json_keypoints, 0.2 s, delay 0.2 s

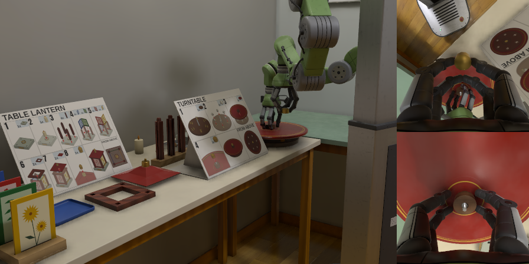R 484 -5 75, 0 0 -100, -37 93 0, 43, tips 18 -29 147, 18 31 146, -18 32 146, -18 -29 146. L 316 77 186, 0 -1 -100, 39 92 -1, 25, tips 18 20 146, 18 -21 147, -18 -5 141, -18 5 141. Base. Camera -1043 1349 514, 83 -52 -22, -53 -85 -2
{"right": {"points": [484.0, -5.2, 195.2, 496.0, -34.7, 75.3, 472.9, 24.0, 75.1], "thumb": [18.4, -28.6, 146.6], "index": [18.4, 30.5, 146.2], "middle": [-18.4, 32.3, 146.2], "ring": [-18.4, -28.8, 146.4]}, "left": {"points": [315.7, 77.6, 305.8, 324.8, 97.3, 185.7, 307.2, 56.3, 186.0], "thumb": [18.2, 19.9, 146.3], "index": [18.4, -20.6, 146.6], "middle": [-18.4, -5.2, 141.5], "ring": [-18.4, 5.4, 141.5]}, "base": [0.0, 0.0, 0.000]}

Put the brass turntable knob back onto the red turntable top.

{"right": {"points": [483.9, -5.2, 204.7, 495.5, -34.1, 84.8, 472.9, 23.2, 84.6], "thumb": [18.3, -28.4, 146.7], "index": [18.4, 29.0, 147.2], "middle": [-18.4, 27.9, 146.3], "ring": [-18.4, -29.2, 146.8]}, "left": {"points": [321.9, 74.5, 305.3, 326.9, 88.5, 185.3, 317.2, 60.7, 185.2], "thumb": [18.2, -1.1, 137.3], "index": [18.4, 11.4, 131.6], "middle": [-18.4, 8.8, 133.5], "ring": [-18.4, -8.6, 133.5]}}
